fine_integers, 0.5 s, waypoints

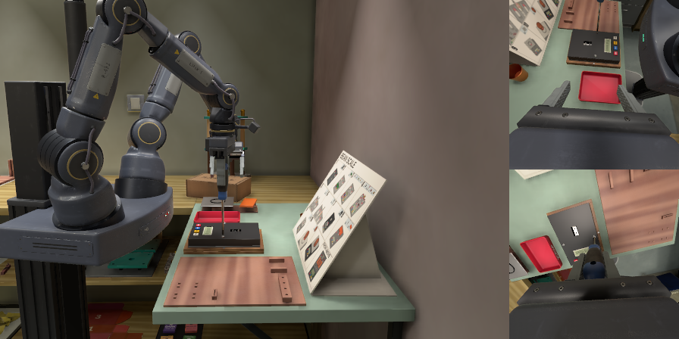R 352 36 201, 0 0 -100, 2 -100 0, 31. L 296 315 159, 14 -69 -71, -98 -20 0, 89. Base. Camera 616 -1023 443, -16 97 -19, 99 17 1
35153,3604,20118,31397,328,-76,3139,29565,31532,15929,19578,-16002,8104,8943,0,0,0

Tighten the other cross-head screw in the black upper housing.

35139,3689,20156,26953,16067,-60,0,29561,31527,15920,19580,-16004,8100,8943,-7,-5,-1
